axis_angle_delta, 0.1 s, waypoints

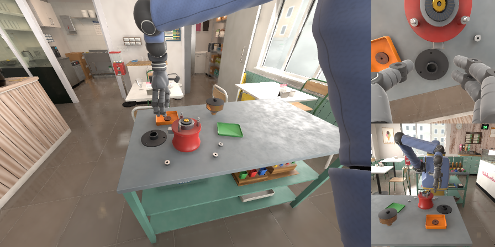R 703 25 1050, 0 -1 -100, -96 28 0, 71, tips 0 -47 177, 15 47 178, -15 47 178. Camera 144 -14 1336, 82 -10 -57, -12 -99 0

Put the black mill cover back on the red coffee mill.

position: 1.4 4.0 -1.2; rotation: 0.12 -0.10 -0.99 3.1; gripper: 6.4; thumb: 0.0 0.7 0.0; index: 0.0 -0.6 0.0; middle: 0.0 -0.6 0.0
